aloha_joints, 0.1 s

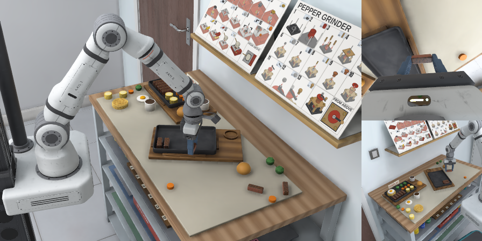R joints 3 29 111 0 40 27, 554 -23 942, 1 0 -100, -49 -87 0, 54. Torso joints 519. Base. Camera 180 -1333 1968, 20 81 -55, 97 -24 0
[0.045, 0.499, 1.937, -0.006, 0.700, 0.469, 0.49, 0.519, 0.000, 0.000, 0.000]

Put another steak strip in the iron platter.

[-0.073, 0.441, 2.009, 0.008, 0.684, 0.428, 0.45, 0.519, 0.000, 0.000, 0.000]
